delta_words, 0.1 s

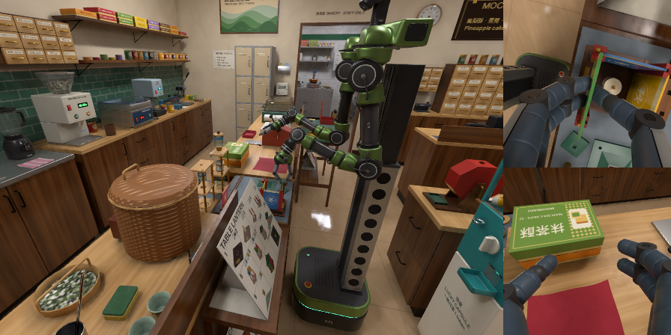R 90 472 1619, -74 53 42, 41 -14 90, 65, tips 0 -42 145, 12 41 146, -12 41 146. L 167 552 1027, 3 95 -30, -100 5 6, 0, tips 0 11 144, 12 -2 144, -12 -5 146. Base. Camera 1611, 1 42 91, 100 -1 0

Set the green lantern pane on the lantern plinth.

R right 0 open 1t500500500i500500500m500500500 L down 41 tipaway 0t500482491i500517490m500515493 B500500500
